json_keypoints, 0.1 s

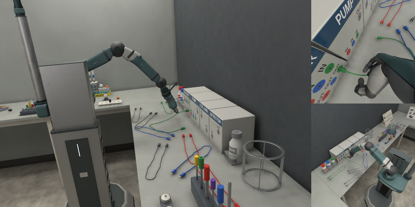R 73 -671 76, 57 -47 -68, -76 2 -65, 11, tips 17 28 106, 17 66 108, 7 43 74. Base. Camera -1367 -332 588, 95 -12 -30, -15 -99 -8
{"arm": {"points": [5.3, -615.4, 157.2, 85.1, -671.5, 85.6, 61.3, -671.0, 65.4], "thumb": [17.2, 28.2, 106.3], "index": [17.4, 65.6, 107.6], "middle": [6.6, 43.4, 74.2]}, "base": [0.0, 0.0, 0.000]}

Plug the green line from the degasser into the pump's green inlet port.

{"arm": {"points": [5.5, -602.7, 166.0, 85.3, -658.3, 94.1, 61.6, -657.8, 74.0], "thumb": [17.5, 27.6, 106.7], "index": [17.6, 65.7, 107.5], "middle": [6.6, 43.4, 74.3]}, "base": [0.1, 0.0, 0.000]}
